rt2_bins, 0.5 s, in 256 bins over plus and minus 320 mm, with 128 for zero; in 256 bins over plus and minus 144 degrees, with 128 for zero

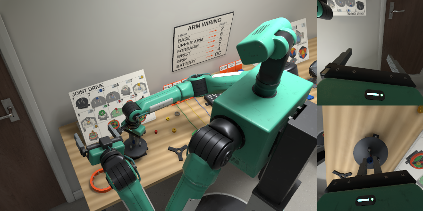R 513 209 901, 1 0 -100, 98 21 0, 18. L 402 468 1265, 97 -23 -7, 24 95 19, 110. Base. Camera -195 769 1996, 50 -52 -69, -72 -70 1

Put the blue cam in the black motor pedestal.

0 128 128 125 128 128 128 255 128 128 128 128 128 128 0 128 128 128
